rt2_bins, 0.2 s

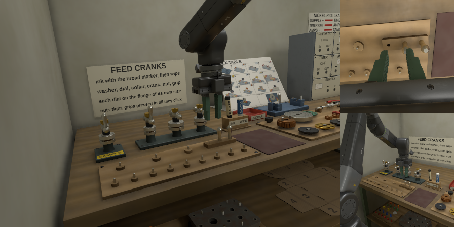R 580 81 965, 0 1 -100, 2 -100 -1, 28. Camera 19 415 1129, 92 -32 -22, -35 -93 -8

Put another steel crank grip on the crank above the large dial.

0 122 117 123 127 129 128 190
